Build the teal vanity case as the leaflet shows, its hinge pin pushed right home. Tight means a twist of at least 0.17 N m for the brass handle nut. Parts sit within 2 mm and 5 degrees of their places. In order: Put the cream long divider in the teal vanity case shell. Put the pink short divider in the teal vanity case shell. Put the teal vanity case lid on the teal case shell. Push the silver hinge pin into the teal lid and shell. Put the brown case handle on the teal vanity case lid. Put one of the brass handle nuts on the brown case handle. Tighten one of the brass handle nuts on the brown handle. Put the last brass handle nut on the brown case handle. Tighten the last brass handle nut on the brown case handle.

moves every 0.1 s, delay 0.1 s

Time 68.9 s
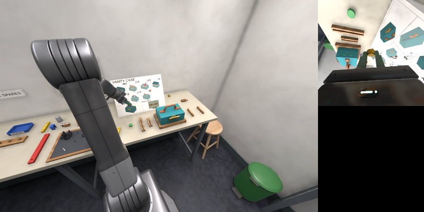C537 R450612407545582535439500580023e451515315

R555497495500509500500
R555497495500509500500
R555498494500509499500
R555499494501510499500
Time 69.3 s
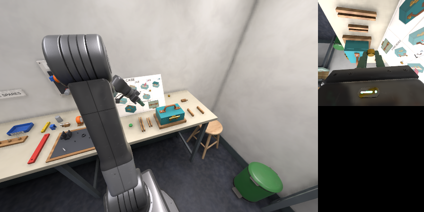C537 R473611405549582528451500587023e459513313

R553500494501510499500
R549502495500509500500
R543504495500508500500
R530505497
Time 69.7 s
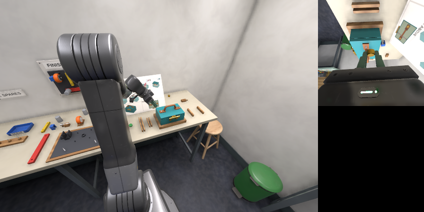C537 R496611403553582521464500593023e465513314

R516506498500502499500
R506505498
R501503499
hold
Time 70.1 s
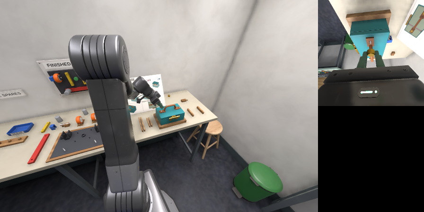C537 R505614402554582518468500595023e467514316

hold
hold
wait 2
R498500499
hold
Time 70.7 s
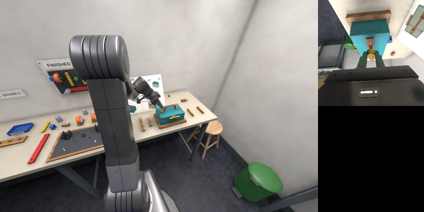C537 R505614402554582518468500595023e467514317

hold
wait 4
R500506499
R500513499500501500500
R500515499
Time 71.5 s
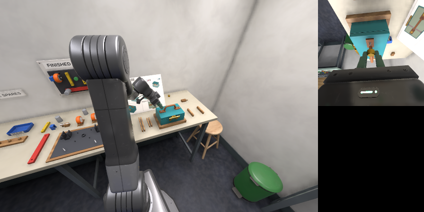C537 R505616402554582518468500595023e467514317

R500512498
R500509498
R500506499
hold
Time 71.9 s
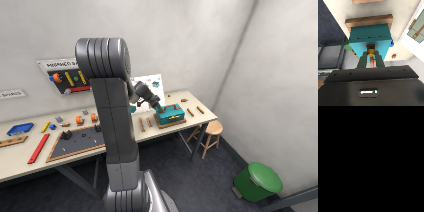C537 R505621402555582518469500595023e467516321

R500500499
hold
hold
R500500499500500500510
R500500499500500500506
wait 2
